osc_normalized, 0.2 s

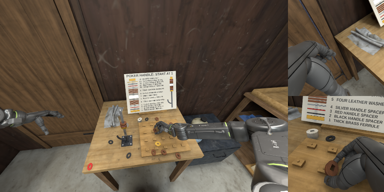R 485 -173 22, 9 60 -79, 99 -15 0, 18, tips 13 18 104, 13 60 105, 5 37 60, -8 34 53, -18 33 48. L 521 370 202, -9 -33 -94, -97 26 0, 81, tips 13 10 103, 18 -89 104, 3 -90 105, -11 -90 102, -24 -88 86. Base. Camera 137 -17 622, 77 -16 -62, -21 -98 0

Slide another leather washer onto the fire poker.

[-0.001, 0.003, 0.028, 0.000, 0.000, 0.000, 0.93, 0.002, 0.007, -0.001, 0.002, -0.011, -0.002, 0.000, 0.000, -0.011, 0.000, 0.000, -0.009, 0.001, 0.006, -0.007, 0.000, 0.000, 0.000, 0.000, 0.000, 0.000, -1.00, 0.000, 0.000, 0.000, 0.000, 0.000, 0.000, 0.000, 0.000, 0.000, 0.000, 0.000, 0.000, 0.000, 0.000, 0.000, 0.000, 0.000, 0.000]
